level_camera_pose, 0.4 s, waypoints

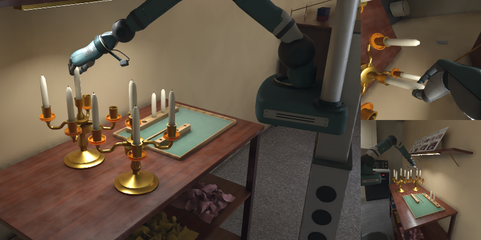R -357 392 1311, -45 69 56, -79 -2 -62, 5, tips 15 32 124, 16 60 126, 7 44 63. Base. Camera 1503, 1 40 92, 100 -2 0
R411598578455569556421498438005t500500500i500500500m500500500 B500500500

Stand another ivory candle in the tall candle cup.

R411598578455569556421499438003t500499500i500501500m500499500
